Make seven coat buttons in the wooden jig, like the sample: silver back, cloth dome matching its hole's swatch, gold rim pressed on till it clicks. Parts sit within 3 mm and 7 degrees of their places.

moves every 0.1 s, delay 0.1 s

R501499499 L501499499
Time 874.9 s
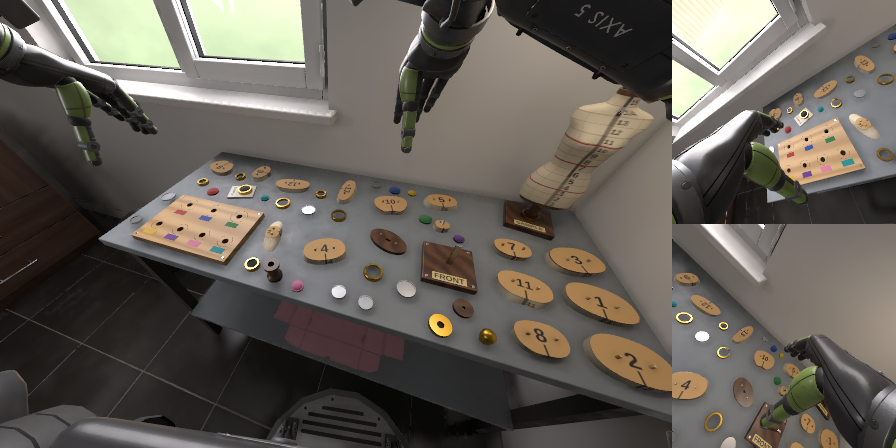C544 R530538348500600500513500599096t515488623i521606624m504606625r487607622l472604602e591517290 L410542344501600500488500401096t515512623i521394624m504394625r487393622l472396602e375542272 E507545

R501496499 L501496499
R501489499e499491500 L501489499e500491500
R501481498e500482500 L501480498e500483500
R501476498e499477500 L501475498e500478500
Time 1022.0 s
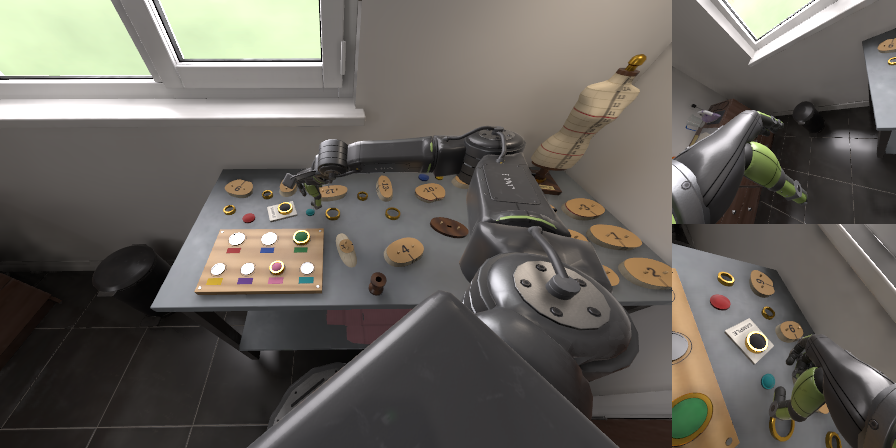C549 R481617375500600500441500581022t517521607i517573607m507543574r490540566l479539559e571559341 L357540254500600501558500419096t515512623i521394624m504394625r487393622l472396602e380541177 E465549

R500512500
R500520499e496503501
R501524499e495505501
R501522500e497509500
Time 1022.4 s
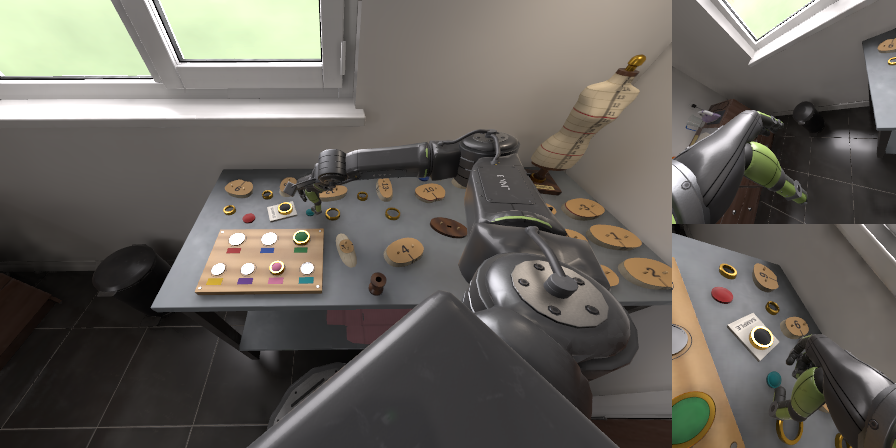C549 R481625375500600499441500581022t517521607i517573607m507543574r490540566l479539559e570560341 L357540254500600501558500419096t515512623i521394624m504394625r487393622l472396602e380541177 E465549

R501519499
R500511499
R501505499
R501502500
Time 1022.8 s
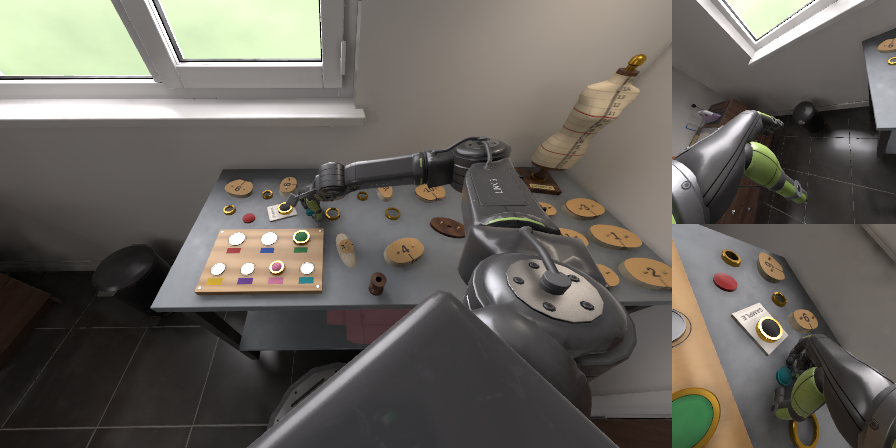C549 R481632375500600500441500581022t517521607i517573607m507543574r490540566l479539559e569563341 L357540254500600501558500419096t515512623i521394624m504394625r487393622l472396602e380541177 E465549

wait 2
Ri500500501
Rt500505500i500496501
hold
Ri500495501
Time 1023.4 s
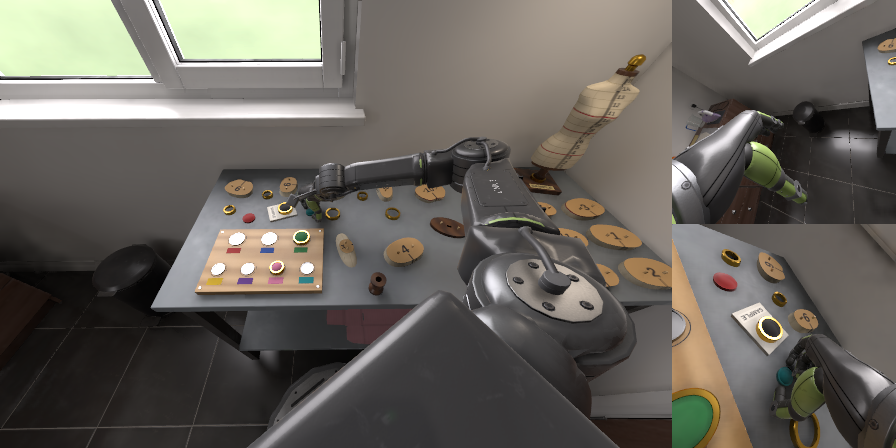C549 R481632375500600500441500581019t517523607i517571607m507543574r490540566l479539559e569563342 L357540254500600501558500419096t515512623i521394624m504394625r487393622l472396602e380541177 E465549

Rt500502500i500495500
Ri500495500
Rt501502500i501495500
Rt500499500i500499500
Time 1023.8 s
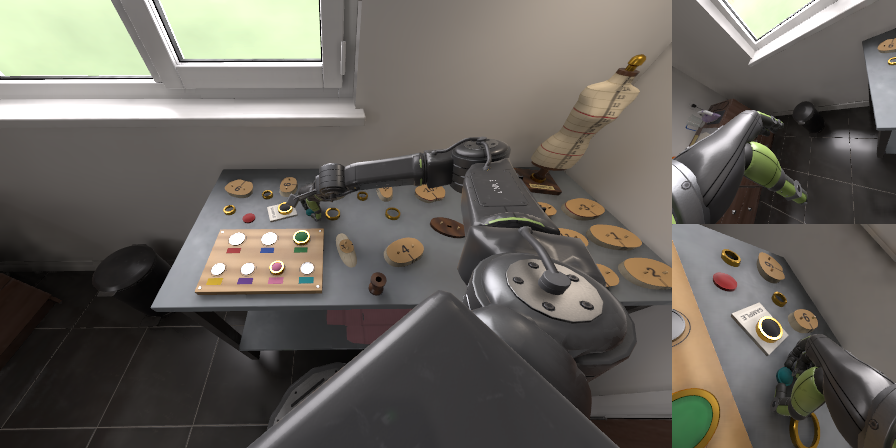C549 R481632375500600500441500581014t517526607i517566607m507543574r490540566l479539559e569563342 L357540254500600501558500419096t515512623i521394624m504394625r487393622l472396602e380541177 E465549

Rt500502499i500498499m500500498r500500498l500500499
Rt500503498i500497498m500500497r500500497l500500497
Rm500500497
Rt500504499i500495499m500500497r500500497l501500497
Ri501495499m500500497r500500497
